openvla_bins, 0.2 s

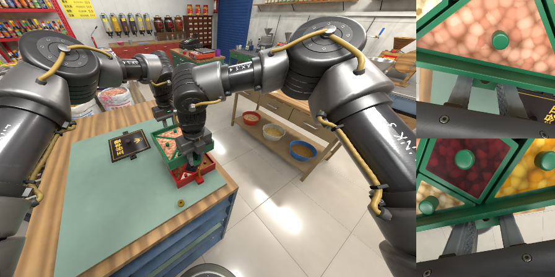R -45 78 514, 0 74 67, 82 -38 42, 30. L -174 -46 653, 0 74 67, -82 38 -42, 30. Base. Camera 571, 0 -74 -67

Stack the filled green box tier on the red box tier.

128 130 126 128 128 128 1 128 130 125 128 128 128 0 127 128 128
